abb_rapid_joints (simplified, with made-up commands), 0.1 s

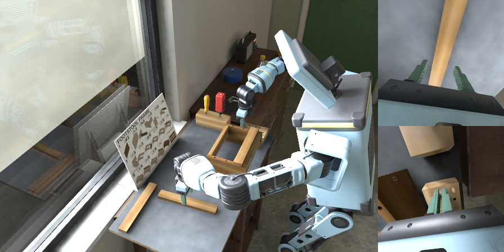R joints 113 41 -113 106 88 -70 64, 460 -205 910, 0 0 -100, 1 -100 0, 6. L joints 108 53 -108 87 91 -73 -142, 519 368 900, -1 0 -100, -9 100 0, 64. Torso joints 472. Base. Camera 40 1221 2078, 37 -69 -62, -90 -44 -4
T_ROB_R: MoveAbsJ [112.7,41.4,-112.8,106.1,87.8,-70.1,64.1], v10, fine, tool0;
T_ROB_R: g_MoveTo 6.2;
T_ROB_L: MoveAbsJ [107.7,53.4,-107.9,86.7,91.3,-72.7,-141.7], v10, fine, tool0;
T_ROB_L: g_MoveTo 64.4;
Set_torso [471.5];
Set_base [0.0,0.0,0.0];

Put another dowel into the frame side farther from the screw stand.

T_ROB_R: MoveAbsJ [114.9,41.9,-112.0,107.1,89.8,-71.9,63.9], v100, fine, tool0;
T_ROB_R: g_MoveTo 0.2;
T_ROB_L: MoveAbsJ [107.7,53.4,-107.9,86.7,91.3,-72.6,-141.7], v10, fine, tool0;
Set_base [-0.1,0.0,0.0];
